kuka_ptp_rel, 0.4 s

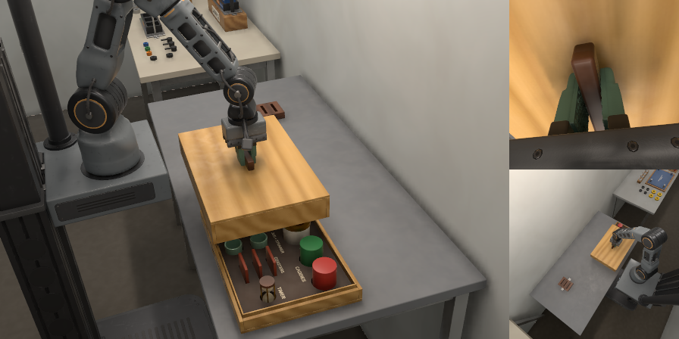R joints 24 15 130 1 35 67, 369 -139 993, -1 1 -100, -100 4 1, 16. Torso joints 581. Base. Camera 63 -1280 1725, 23 81 -55, 95 -32 -7

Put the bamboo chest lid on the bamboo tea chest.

PTP_REL {A1 10.72, A2 5.59, A3 -8.71, A4 -0.09, A5 3.14, A6 -10.64}
GRIP(6.7)
